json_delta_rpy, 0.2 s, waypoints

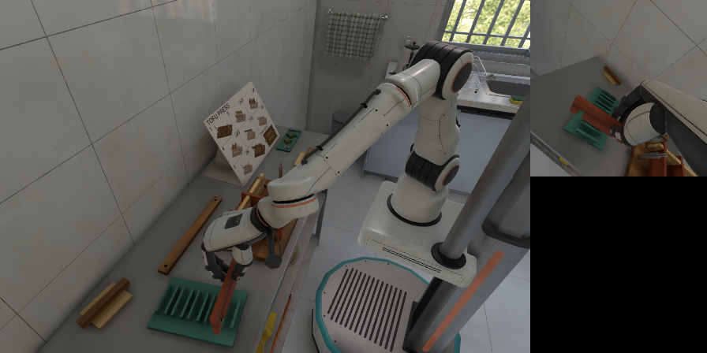R 404 561 161, 1 0 -100, 95 32 1, 6, tips 21 54 176, 33 81 178, 8 80 178, -14 61 80, -31 60 72. Base. Camera 113 884 799, 40 -67 -63, -86 -51 0

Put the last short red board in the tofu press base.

{"arm": {"position": {"x": 4.7, "y": -14.4, "z": 48.0}, "rotation": {"roll": -0.7, "pitch": 0.3, "yaw": 3.0}, "grip": 0.00, "thumb": {"thumb_x": 4.1, "thumb_y": 33.8, "thumb_z": -14.3}, "index": {"index_x": -2.9, "index_y": -16.3, "index_z": -6.2}, "middle": {"middle_x": 0.2, "middle_y": -16.4, "middle_z": -8.4}, "ring": {"ring_x": -0.1, "ring_y": 0.6, "ring_z": -0.4}, "little": {"little_x": 0.6, "little_y": -0.1, "little_z": 0.0}}}
